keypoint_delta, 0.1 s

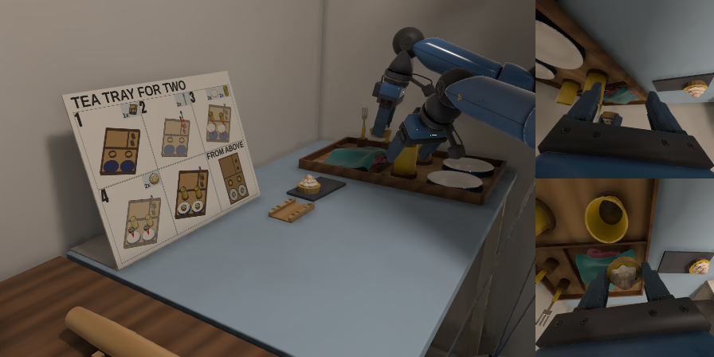R 298 280 1197, -20 98 9, -44 0 -90, 54. L 323 300 1031, -17 77 62, -97 0 -26, 74. Base. Camera 411, 0 33 94, 100 0 0

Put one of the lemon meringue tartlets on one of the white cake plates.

R558498514521501496497501522 L500500500500500500500500500 B500500500
